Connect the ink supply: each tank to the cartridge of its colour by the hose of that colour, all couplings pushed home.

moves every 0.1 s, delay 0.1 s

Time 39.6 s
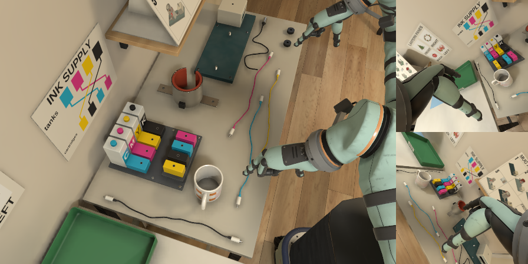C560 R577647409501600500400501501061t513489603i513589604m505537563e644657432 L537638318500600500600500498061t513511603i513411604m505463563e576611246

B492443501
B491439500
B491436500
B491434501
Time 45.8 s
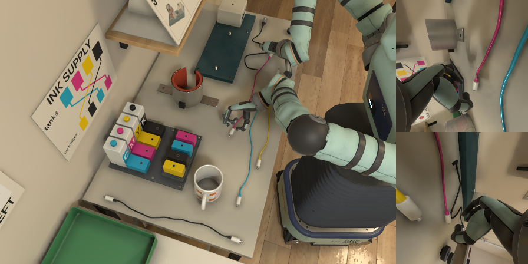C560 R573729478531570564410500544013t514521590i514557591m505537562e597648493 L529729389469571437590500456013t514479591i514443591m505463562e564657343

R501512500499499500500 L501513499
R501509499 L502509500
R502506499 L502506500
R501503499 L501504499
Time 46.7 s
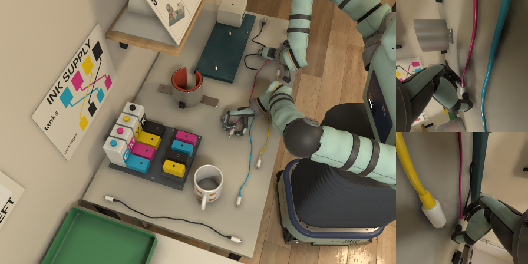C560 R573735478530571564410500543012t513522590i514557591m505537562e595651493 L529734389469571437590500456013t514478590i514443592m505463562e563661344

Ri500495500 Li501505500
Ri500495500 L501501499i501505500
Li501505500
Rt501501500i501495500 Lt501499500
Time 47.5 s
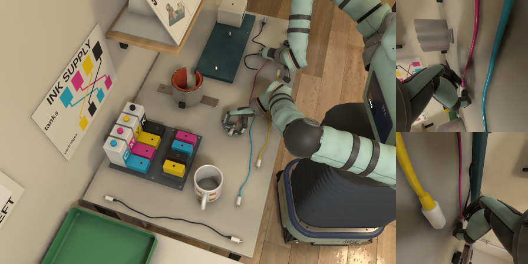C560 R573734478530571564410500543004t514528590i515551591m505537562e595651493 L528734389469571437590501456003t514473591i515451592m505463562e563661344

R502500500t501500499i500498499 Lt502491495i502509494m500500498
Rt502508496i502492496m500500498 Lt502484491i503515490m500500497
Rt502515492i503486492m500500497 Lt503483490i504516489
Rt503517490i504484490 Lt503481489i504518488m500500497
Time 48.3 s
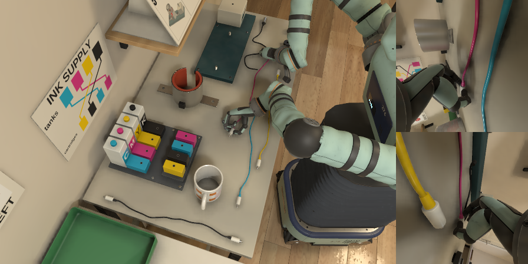C560 R573734478530571564410500543002t514529590i515550591m506537557e595651493 L528734389469571437590500456002t514472590i515451591m506463556e563661344

hold
Lm500500498
Ri504483489m500500498
hold
Lm500499498
Rm500501499
hold
R501498500499500500500t502515491i503485491m500501499 L501499499t502485492i503515491
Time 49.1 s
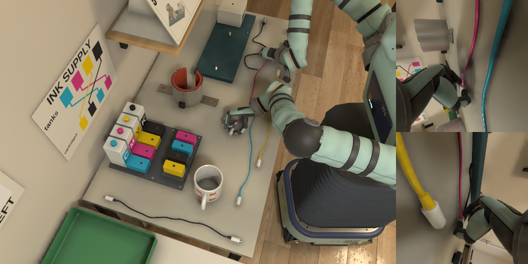C560 R573734478530571563410500543002t514529590i515550591m506538553e595651493 L528734389469571437590501456003t514472590i515451591m506462552e563661344

R501496499497501501500t502513493i503487493 L501497499501500500500t502488494i503512493
R501493499496501502500t502510495i502490495 L502495500502500499500t501490495i502511494
R500492499495501503500t501505497i501494497m500500499 L502493499502500499500t501493497i502508496
R499491499493501504500t501503498i501496498e514494510 L502492499502500499500t500497498i501504498
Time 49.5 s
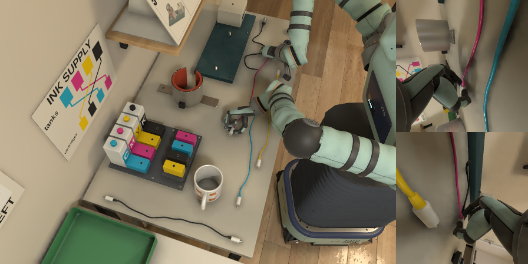C560 R572733478529576558410501544002t515529590i515549591m506538553e599650496 L529733389470573439590500456003t515472590i515451592m506462552e563660343

R499491499492501504500t500503499e515491509 L502492499502500499500t500498499i500503499m500500501
R497491499491501505500t500503499i500497499m500500501e517494511 L502492500503500499500m500501502
R496491499489501506500e522496515 L503491500504499499500i500502499m500501503
R495492499487501506500 L504489500504499498500m500501503
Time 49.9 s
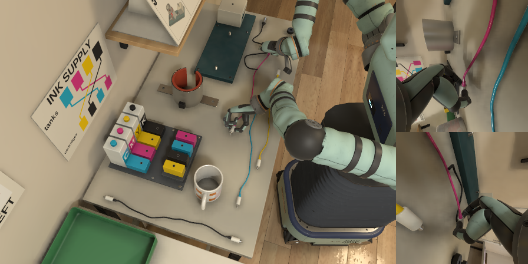C560 R571730478524586546411500545003t514528590i515549591m506538553e607647502 L529730390471576442590501457003t514473590i515451592m506463554e563657340

R494491499486501507500t501504498i501496498 L504489500504499498500
R492490499485500508500 L504488500504499498500t500498499m500500502
R492491498484500509500t501504499m500499501 L504487500504498498500
R492490498484501509500t500504499 L504487500505498498500
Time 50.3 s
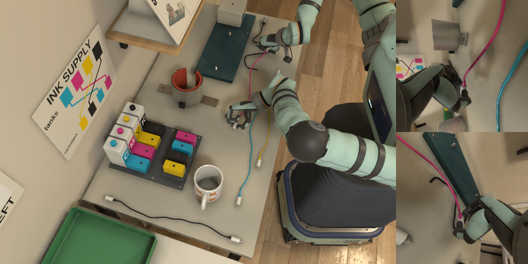C560 R567727477513596524411501546003t515528590i516549591m506538553e621651510 L531725390475580446591501458003t514473590i515451592m506463557e563654338

R492491498484501509500 L504487500505498498500
R491491497484500509500 L504487500505498497500
R491491496484500509500 L504487500505498497500
R491491496484500509500t501505498i501495498 L504487500505497498500
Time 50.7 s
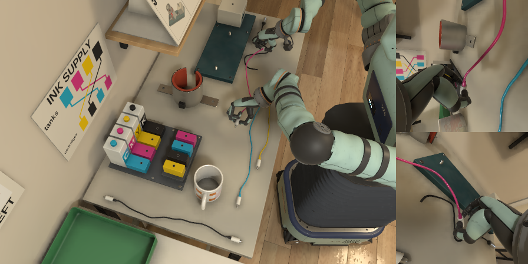C560 R562724475500600500411500546002t514528590i516549591m506537554e633655515 L532720391479585452592500461003t514473590i515451592m506463557e564651334

R491491496484500508500t501504498i501496498m500501499 L504487499505497498500
R491490496484500508500t501505498i501495498 L503486499505497498500
R490490495484500509500t500504498i500496498 L503487499506497498500
R491491494484500509500e513505503 L502487499506497498500
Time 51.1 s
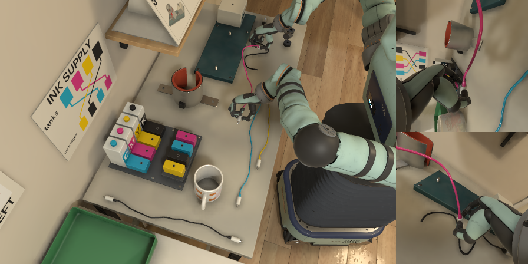C560 R557720472488596475411501546003t514528590i516549591m506538553e641660517 L534715391484590459594501465003t514473590i515451592m506463557e564647331

R491490494484500509500e509504501 L502487499506497498500
R490489494484500509500t501505498i501495498 L502487498506497498500
R490489493483499509500t501506497i501494497 L501487498506497498500
R490490492483499509500t501507497 L501487498506496498500
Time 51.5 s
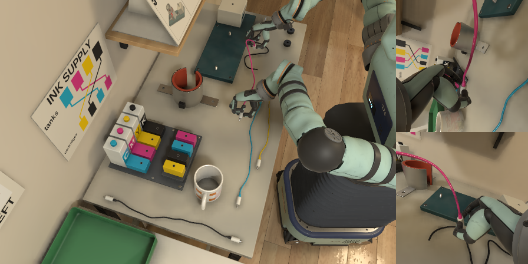C560 R551716469476584452411501546003t514528590i515549591m506538553e645662517 L534710391489594466595501470003t514473590i515451592m506463557e565645327

R490489492484500509500i501493497 L500487498506496498500
R490488491484500509500 L499487498507496498500
R489487490484499508500 L498486497508496498500
R493490492488499506500 L499490497505497498500
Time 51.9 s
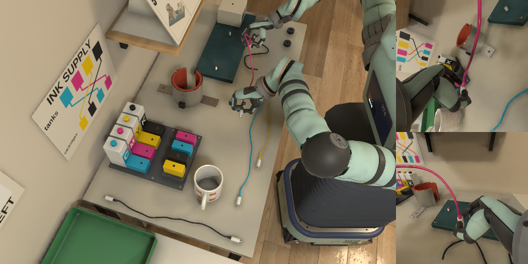C560 R546711464467566433411501545002t514528590i515549592m506538553e645665518 L534704391494597476597500476003t514473590i515451592m506463557e566643323

R498495496495500503500t501506497i501494496 L500495498502498499500
Rt501505498i501495497 Li501503498
Rt501503499i501497498
Ri500498499m500499502
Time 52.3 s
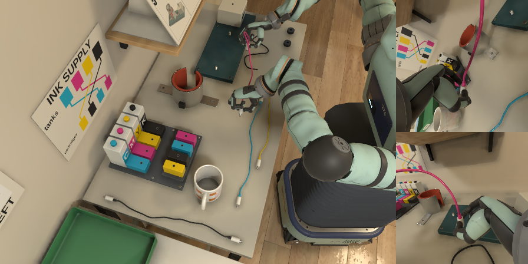C560 R545710463465562430411500545003t514528590i515549592m506538553e645666518 L533704391495597478597500478003t514473590i516452592m506463557e566643322

Lm500500499
R497494496495500502500t500503499m500499503 L500495498503499500500
R491489491488500506500 L497490497506496499500t500497499
R487485487485499508500 L494487495509494498500
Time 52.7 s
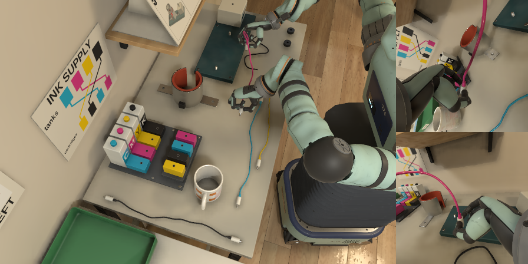C560 R543708461463554425411501545002t514528590i515549592m506537556e643668518 L533702391496598482598500480003t514473590i516452591m506463556e566642320

R484483484484499508500i501496498 L492486494510494498500
R481482481485499508500t501504498m500500499 L488485492512492499500
R478480476486498507500t501505498i501495497m500501498 L483485491514491499500
R475480473490498505500m500500498 L479487490515490499500
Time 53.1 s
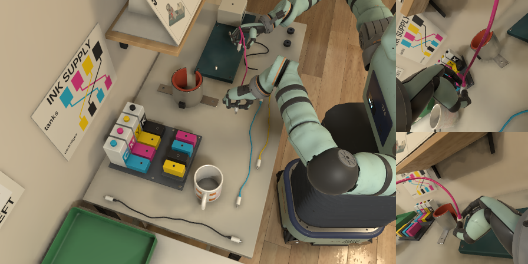C560 R533700453460531414409501542002t514528590i515549591m506537555e635682518 L527696388500600500600500492003t514473590i516452591m506463556e567643313

R472481472496498502500t501506497i501494497m500501498 L475489489515489499500
R470483471500498500500t500507497 L471492488514489500500
R468486472502498500500i501493497 L468495486514489501500
R465490472503498500500m500500499 L464499486515489502500t501496499i500504498m500500499
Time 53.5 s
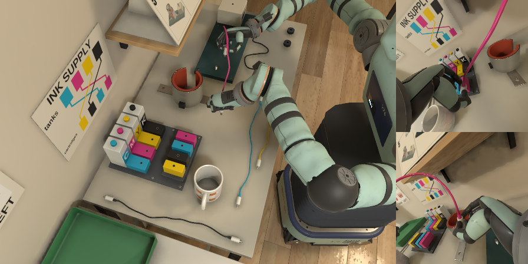C560 R520693440463528411408500539002t514528590i515549591m506538553e616686514 L514693384499597522600499509003t514473590i516452591m506463556e567647306

R462493471503499499500t501507497 L460502486514489503500m500499498
R459497471504499498500 L457505485513489504500t501495498i501505497
R457501471506499498500 L457508485513489504500t501494498i501506497m500499498
R457505473506499498500t501506498i501494497 L457512486512489504500t501494497
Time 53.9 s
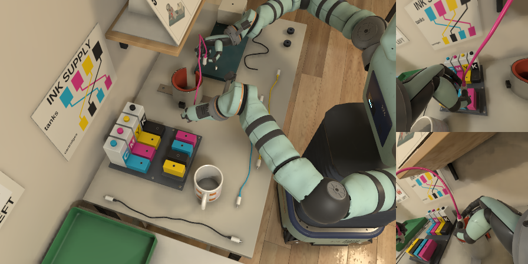C560 R501693427466534412407500536002t514528590i515548592m506538553e595689503 L494695379490591541597499526003t514473590i515452591m506462554e565656305

R456508476507499498500t501505498i501495497 L457515487511489504500t501493497
R456512478508499497500 L458517488509490505500
R456515480508499497500e463493460 L459520489508490505500
R457518482509499497500i501496498 L461524490508490505500
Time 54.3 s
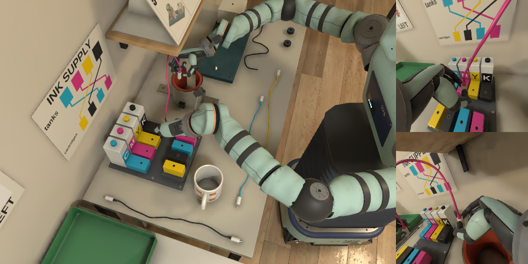C560 R478700416471546416406501533002t514528591i515548591m506538553e578687488 L471705373477582552591499542003t515472590i515452591m506462553e562666310

R458520485511499497500 L464528490507490505500
R466518489511499496500 L472528493505490504500
R477514492511499496500 L482525496503492503500
R488509496509499498500 L491519498502494503500t500494498
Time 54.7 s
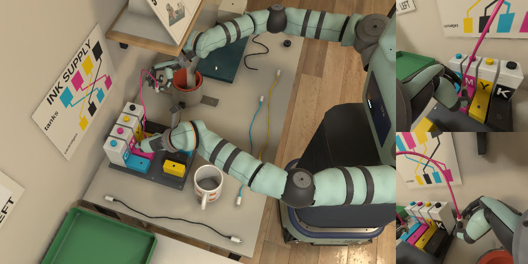C560 R465708412476559423405501531002t514528590i516548591m506538553e567685469 L460716370468578554585499552003t515472590i515452591m506462553e560677321

R496505498507499499500 L498513500501496502500
R500502499504500499500t501504498 L502507501500498501500t500496498i501505497
Rt501503499i500498499m500500501 Lt501498499i501503498
Rt501502499m500499502 Lt500498499m500501501
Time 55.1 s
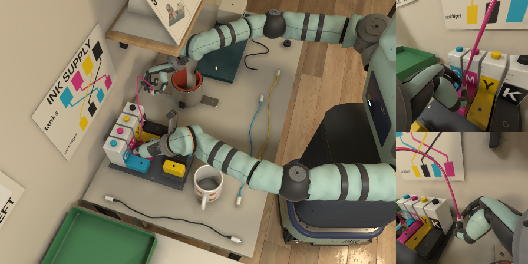C560 R464710412477564426405500530002t514528590i516549592m506538553e565684466 L458720370465577554583500556003t514473591i515452591m506462553e560679324

Rm500499503 Li500502499m500501502
hold
Rt500503499m500500502 Li500503499m500500502
Lt501497499
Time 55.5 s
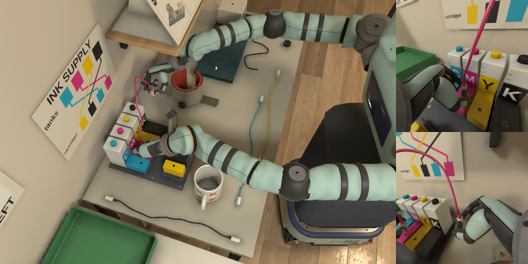C560 R463710412477564426405500530002t515528591i515549592m506537556e565684466 L458720370464577554583500556003t514473591i515452591m506463555e560679325

hold
hold
hold
hold
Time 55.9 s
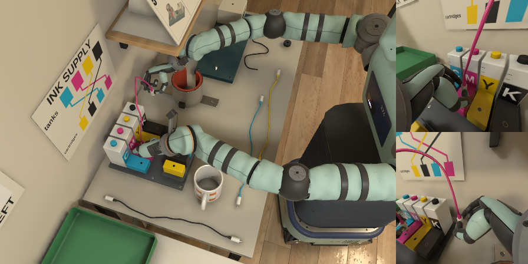C560 R463710412477564426405500530002t514528591i515549592m506537556e565684466 L458720370464577554583500556003t515473591i515452592m506463556e560679325

R504497500 L505498499
hold
hold
Lt500497499
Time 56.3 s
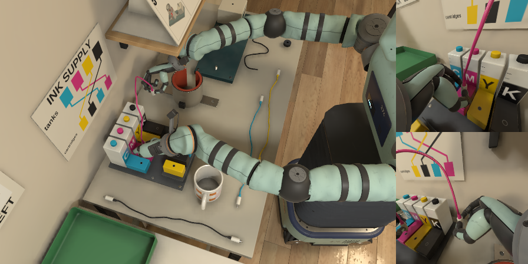C560 R464710412477564426405500530002t514528591i515549592m506537556e566684466 L459720370464577554583500556003t515473591i515452592m506463556e560679324

Lm500500501
hold
L505499497
L506499495
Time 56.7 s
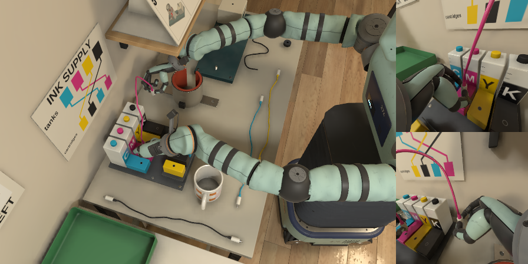C560 R464710412477564426405500530002t514528591i515549592m506537556e566684466 L459720370464577553583500556003t515473591i515452592m506463557e560679323

L505500496
L504502498
L503502499e500501506
L502502500
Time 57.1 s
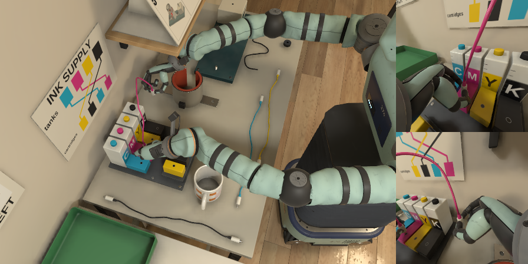C560 R464710412477564426405500530002t514528591i515549592m506537556e566684466 L460721369464577554583500556003t515473591i515452592m506463557e560679321

L503501500
L503502499
L503501499
L503501500
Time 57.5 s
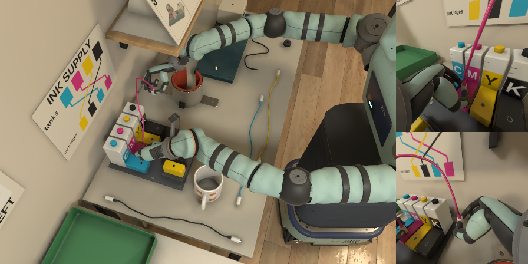C560 R464710412477564426405500530002t514528591i515549592m506537556e566684466 L460722369464577554583500556003t515473591i515452592m506463557e560679322

hold
Lt500496498i501504498m500500499
Lt500495498i501505498m500500498
Lt500494498i501506497
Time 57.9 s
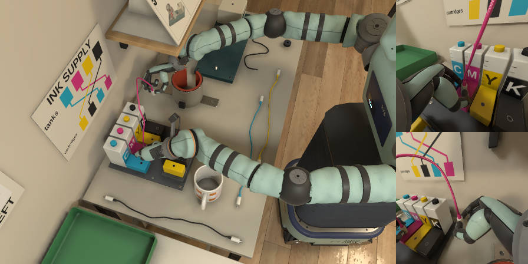C560 R464710412477564426405500530002t514528591i515549592m506537556e566684466 L460723369464577554583500556003t515473590i516452592m506463556e560680322

L503499499t500492497i501508496m500500498
Lt501486493i503513492m500500499
L504500499t502480489i504518488
L504502499i504518487m500500499
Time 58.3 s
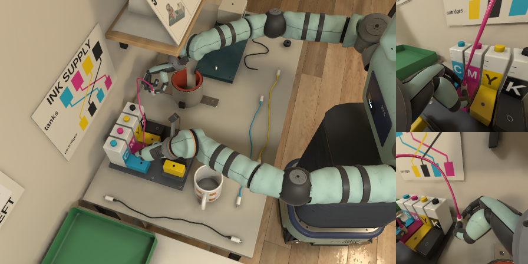C560 R464710412477564426405500530002t514528591i515549592m506537556e566684466 L460723369464576554583500556002t514472591i515452592m506463554e560680322

L503504499t502480488
L503505499m500499499
L503506500
L502508500
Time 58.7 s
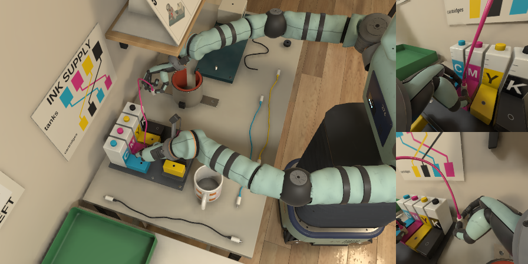C560 R464710412477564426405500530002t514528591i515549592m506537556e566684466 L460724369464576554583500556002t514472590i516451592m506462553e560680322

L502507500
L502506500
hold
hold
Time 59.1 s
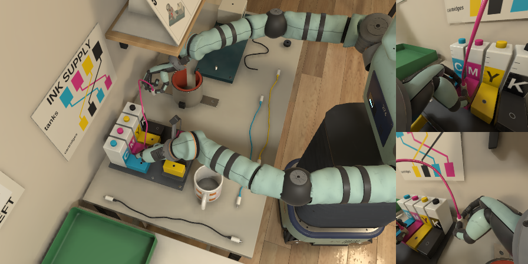C560 R464709412477564426405500530002t514528591i515549592m506537556e566684466 L460725368464576554583500556003t515472590i516451592m506462553e560681322

L502501501t501490495i502511494
L503498500t499500500i500501500
L503497500t500501500i500499500
L504497500t500502500i500498500
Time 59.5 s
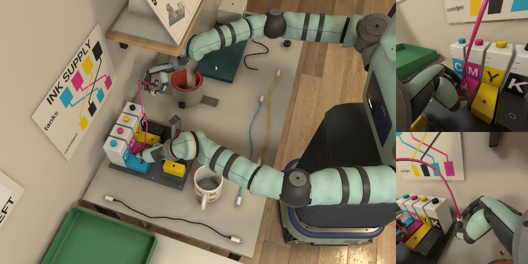C560 R464710412477564426405501530002t514528591i515549592m506537556e566684466 L460725368465577554583500556004t514473590i516451592m506462553e560681321

L505493497t500502500i500497500
L507488493t500503500i500497500
L511481488t500505500i499494500m500501503
L514476483t500501500i499497500m500500505
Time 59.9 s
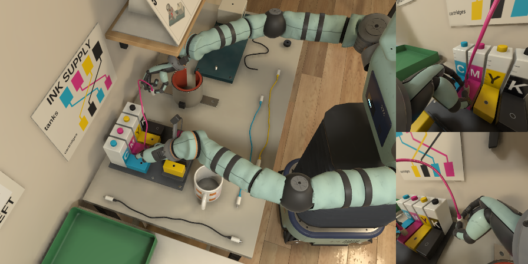C560 R464710412477564426405500530002t514528591i515549592m506537556e566684466 L462720366464577553583500556009t514476590i516447592m506462554e561678315

L516469478t500506501i499493500m500500505e505481470
R503498499 L517463475t499509501i498489499m500500505e507477469
R508492497498502501500 L513464481499501499500t498514502i498485501m500501504
R515485495496503501500 L507466488498502498500t499514507i499483508m500501504
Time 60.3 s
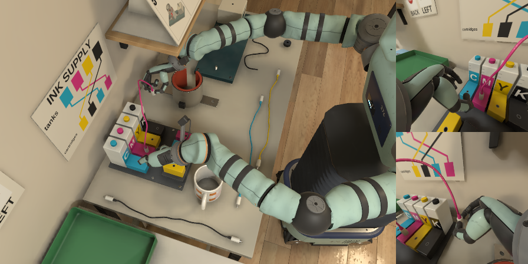C560 R465708411476563426405500531002t514528591i515549592m506537556e566684468 L468706356464577553583500556023t514485592i513436592m506463560e564668301

R524477490496503501500 L505463491499504499500t499515511i499484513
R532470483496502501500t500503499i501496498 L505460490501506500500t500513510
R533467475498501501500t500504499m500500499 L508467487503508501500
R529468470500501500500t500504498i501495497 L511477484505510502500
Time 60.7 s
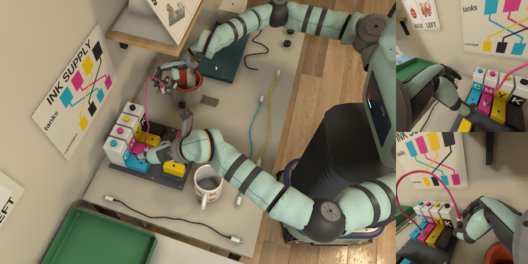C560 R477697405472558424406500535002t514528591i515549592m506537556e569680476 L470691352469576557588500548047t513501603i512419604m506463562e567662295

R526473463502500499500t500505498m500500498 L514490480507512503500
R523482458503499499500t500506498i501494497 L516501478508512503500
R519500457504499498500t500505498i501495497m500501498e490495475 L516511477508511503500
R515517460505499498500t500503499i500496498e490502473 L514517479508510503500
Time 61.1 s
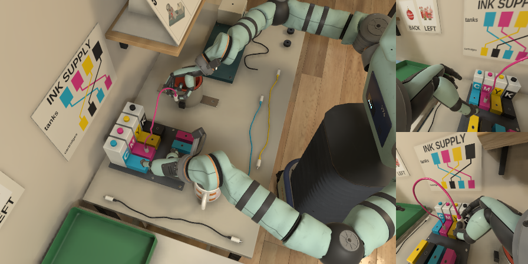C560 R486691387473562426406500535002t514528591i515549591m506537554e566676469 L477690343477568569595500532048t513502603i512420605m506463562e574666282

R512529467505498498500i500497498m500501500 L511519483507508502500
R509537476505498498500m500500501 L507520488505506501500
R505535486504499498500m500499502 L504516495503504501500
R504529493503499499500 L504512498503502501500
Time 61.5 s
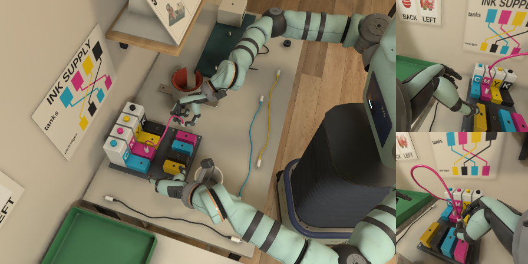C560 R490706376476568431406501533003t514528591i515549591m506538554e564682461 L480699337482562576597500523048t513502603i512420605m506463562e578674276

R503521498502499500500 L503507500
R502513500 L502503501
R502506501
hold
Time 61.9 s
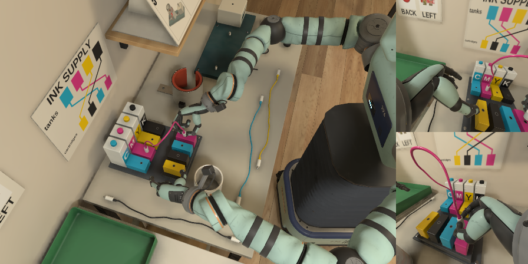C560 R490713375477569432405500532002t514528591i515549591m506537555e564686460 L480701337482561578597500523048t513502603i512420605m506463562e578676276

L502499501
hold
R501498500501500500500
hold
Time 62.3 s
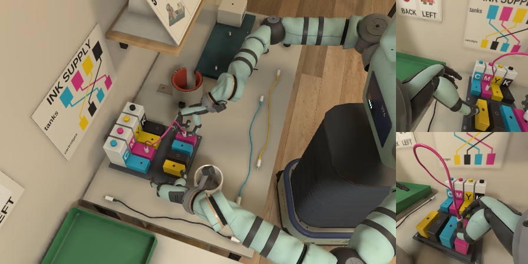C560 R490713375477570432405500532002t514528591i515549591m506537555e564686460 L480702337482561578597500523048t513502603i512420605m506463562e578676275

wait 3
L501498502
R500498502 L500498503
hold
R501499502
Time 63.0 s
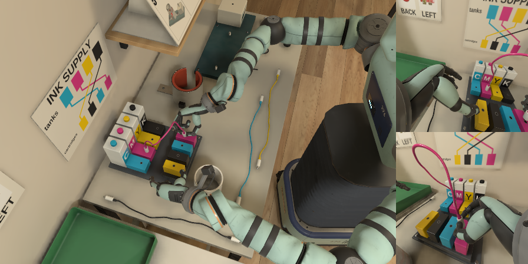C560 R490713375477570432405500532002t514528591i515549591m506537555e564685460 L480702338482561578597500523048t513502603i512420605m506463562e578676276

hold
hold
R502499501
R502500502
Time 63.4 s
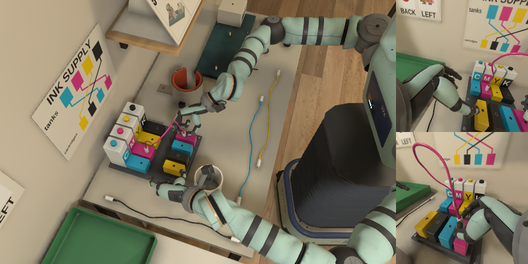C560 R490713375477570432405500532002t514528591i515549591m506537555e564686460 L480702338482561578597500523048t513502603i512420605m506463562e578676276

R502501502
R502501501
R502501501
R502501501
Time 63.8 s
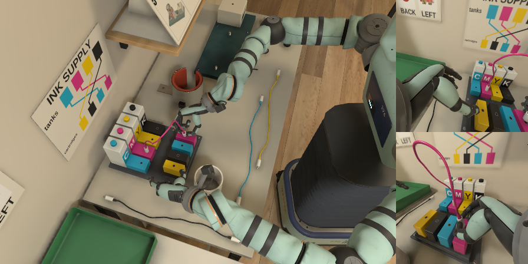C560 R490714376477570432405500532002t514528591i515549591m506537555e564686460 L480702338482561578597500523048t513502603i512420605m506463562e578676276

R501502501
R501502501
R502502502t501504498
R502501504i501496499
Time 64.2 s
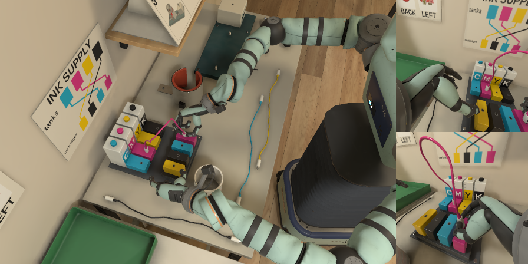C560 R491715376477570432405500532002t515528591i515549591m506537555e564687460 L480702337482561578597500523048t513502603i512420605m506463562e578676276

Rt500506497i501495498m500501499
Rt499507497i501494497m500501498
Rt499508497i501493497
Rt499509496i501492496
